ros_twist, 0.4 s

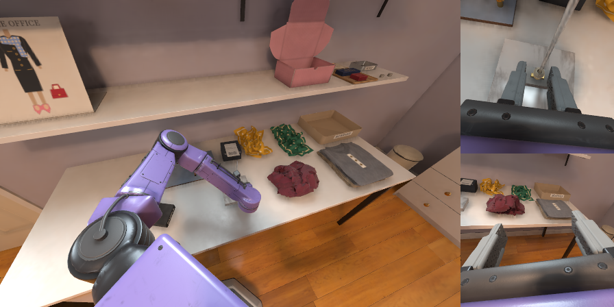R 317 -460 1159, 84 53 -12, 53 -76 38, 94. L 498 265 882, 51 57 -64, 75 -66 0, 32. Head 34 45. Camera 118 46 1543, 59 40 -71, 56 -83 0

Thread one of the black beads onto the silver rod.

right_twist: {linear: {x: 0.000, y: 0.000, z: 0.000}, angular: {x: 0.00, y: 0.00, z: 0.00}}
right_gripper: {position: 0.094}
left_twist: {linear: {x: -0.102, y: 0.096, z: 0.016}, angular: {x: 0.00, y: 0.00, z: 0.05}}
left_gripper: {position: 0.032}
head: {pan: 0.00, tilt: 0.00}
